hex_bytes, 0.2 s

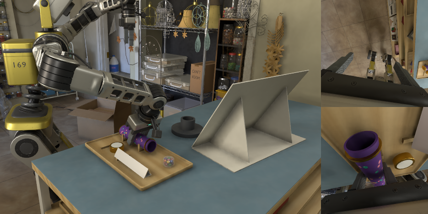R -79 415 866, -32 87 38, -76 0 -65, 40. L -160 128 1402, 0 100 0, 31 0 -95, 110. Base. Camera 441, 1 32 95, 100 -2 0

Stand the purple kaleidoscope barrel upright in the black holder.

800800800800800800B90800800800800800800000800800800
